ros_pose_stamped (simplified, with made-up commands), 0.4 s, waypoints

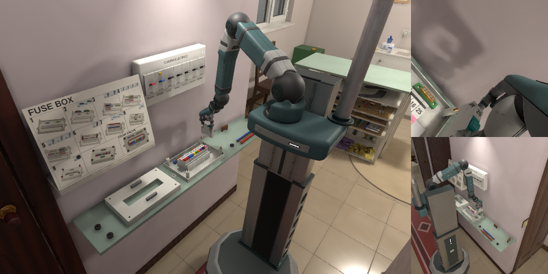R -83 -468 168, -19 4 -98, 1 -100 -5, 24, tips 16 19 124, 15 73 125, 6 44 63. Base. Camera 878 347 936, -63 -54 -56, -66 75 3
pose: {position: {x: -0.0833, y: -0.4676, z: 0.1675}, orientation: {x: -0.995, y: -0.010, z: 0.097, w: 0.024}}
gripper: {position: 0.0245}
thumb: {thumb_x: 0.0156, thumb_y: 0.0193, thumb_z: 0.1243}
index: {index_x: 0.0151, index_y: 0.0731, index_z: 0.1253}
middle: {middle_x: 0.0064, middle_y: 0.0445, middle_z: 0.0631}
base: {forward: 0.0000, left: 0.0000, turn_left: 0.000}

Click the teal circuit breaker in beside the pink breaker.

pose: {position: {x: -0.0835, y: -0.4676, z: 0.1677}, orientation: {x: -0.995, y: -0.011, z: 0.095, w: 0.023}}
gripper: {position: 0.0093}
thumb: {thumb_x: 0.0173, thumb_y: 0.0430, thumb_z: 0.1183}
index: {index_x: 0.0177, index_y: 0.0491, index_z: 0.1185}
middle: {middle_x: 0.0065, middle_y: 0.0445, middle_z: 0.0631}
base: {forward: 0.0110, left: 0.0000, turn_left: 0.000}
